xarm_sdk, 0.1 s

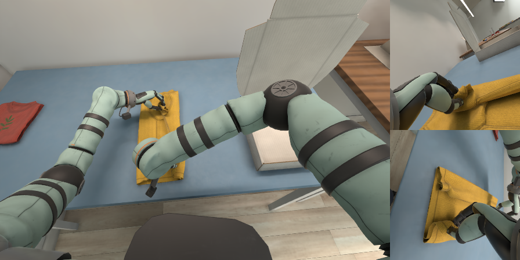R 339 102 31, 9 -52 -85, 59 71 -37, 0, tips 15 36 102, 16 49 105, 4 47 104. L 580 193 39, 8 -49 -87, -69 60 -40, 1, tips 14 -34 103, 18 -48 105, 3 -47 104. Base. Head 5 50. Camera 125 9 572, 55 5 -83, 9 -100 -1
right.set_servo_cartesian([339.4, 101.5, 30.6, -156.3, 22.0, 149.5])
right.set_gripper_position(0)
right.move_thumb(14.5, 35.8, 102.4)
right.move_index(15.7, 48.8, 104.6)
right.move_middle(4.2, 47.2, 103.7)
left.set_servo_cartesian([580.0, 192.6, 38.9, -155.0, -16.7, -138.9])
left.set_gripper_position(16)
left.move_thumb(13.7, -33.8, 103.1)
left.move_index(17.6, -48.4, 105.0)
left.move_middle(3.2, -47.3, 104.4)
base.move(0.0, 0.0, 0.0)
head.move(5.0, 50.0)

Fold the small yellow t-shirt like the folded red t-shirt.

right.set_servo_cartesian([339.0, 94.5, 28.0, -157.1, 21.4, 149.2])
right.move_thumb(16.0, 54.9, 92.5)
right.move_index(16.4, 33.2, 98.0)
right.move_middle(4.3, 41.1, 100.9)
left.set_servo_cartesian([581.6, 187.7, 34.9, -155.8, -16.2, -138.7])
left.set_gripper_position(0)
left.move_thumb(13.7, -40.8, 100.9)
left.move_index(17.2, -41.6, 102.7)
left.move_middle(3.4, -45.1, 103.5)
base.move(0.0, 0.1, 0.0)
head.move(5.1, 49.9)
